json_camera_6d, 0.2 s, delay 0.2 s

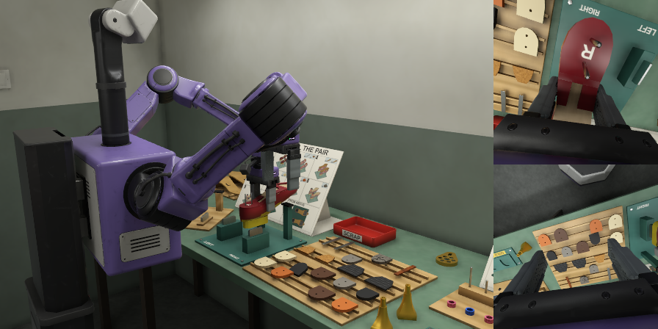R 80 37 1203, 3 97 23, -52 -19 84, 94. L 50 123 1533, 2 97 24, -68 -16 71, 53. Base. Camera 621, -3 -97 -23
{"right": {"position": [0.080, 0.037, 1.203], "rotation": [-0.855, 0.142, -0.498, -0.518, -0.185, 0.835], "gripper": 0.094}, "left": {"position": [0.050, 0.123, 1.533], "rotation": [-0.731, 0.178, -0.659, -0.682, -0.156, 0.714], "gripper": 0.053}, "base": [0.000, 0.000, 0.000]}

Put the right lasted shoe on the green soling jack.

{"right": {"position": [0.079, 0.037, 1.202], "rotation": [-0.855, 0.144, -0.498, -0.517, -0.185, 0.835], "gripper": 0.094}, "left": {"position": [0.049, 0.128, 1.534], "rotation": [-0.730, 0.183, -0.659, -0.683, -0.155, 0.714], "gripper": 0.043}, "base": [0.000, 0.000, 0.000]}
